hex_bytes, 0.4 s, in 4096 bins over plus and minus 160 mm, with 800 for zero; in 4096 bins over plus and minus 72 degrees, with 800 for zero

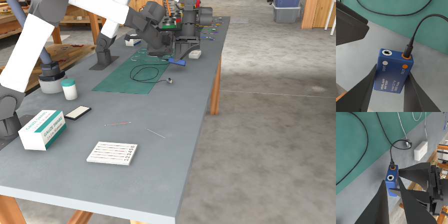R -46 322 1049, 45 65 61, 20 -74 64, 20. L 19 359 1076, -10 90 -43, 11 44 89, 44. Camera 403, -2 49 87, 100 5 0

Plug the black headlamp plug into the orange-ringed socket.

7DF88363F800800800BB97A683F84A72E81EB5D8AB
